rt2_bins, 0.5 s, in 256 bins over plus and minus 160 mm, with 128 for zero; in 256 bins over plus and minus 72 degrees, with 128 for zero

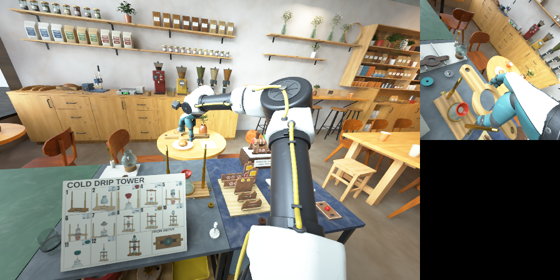R 517 -587 1119, 0 0 -100, 92 -39 0, 76, tips 15 2 124, 24 93 126, 6 94 125, -10 43 56, -22 42 51. Base. Head -57 23. Camera 85 -84 1416, 46 -77 -43, -84 -54 7

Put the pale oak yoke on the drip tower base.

0 127 130 114 127 130 127 92 128 128 128 128 128 128 128 128 128 128 128 128 128 128 128 128 128 128 128 128
